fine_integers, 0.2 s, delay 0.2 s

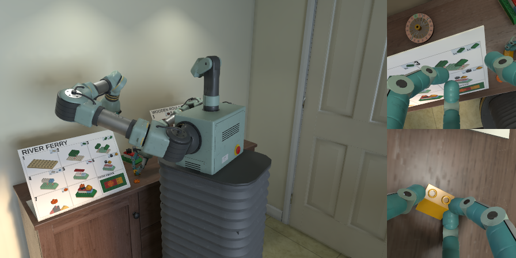R 512 -56 22, 29 39 -87, 81 -59 0, 18, tips 0 -40 146, 5 2 146, -5 2 146. L 525 109 326, 49 -11 -87, -8 -99 8, 31, tips 0 48 147, 10 -6 146, -9 -5 147. Base. Camera -529 969 728, 52 -79 -32, -83 -55 1
51184,-5596,2224,-25271,-12897,-6637,1756,0,-3988,14597,480,167,14627,-509,176,14599,52461,10892,32567,29440,-806,7766,3068,0,4843,14670,987,-619,14633,-866,-489,14675,0,0,0

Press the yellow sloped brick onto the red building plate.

51933,-6516,6772,-25907,-11943,-6643,3499,0,-991,13521,-2925,-1697,11268,2854,-1689,11347,52451,10899,32572,29436,-804,7765,3053,0,4810,14672,971,-619,14624,-835,-475,14659,-2,0,-2
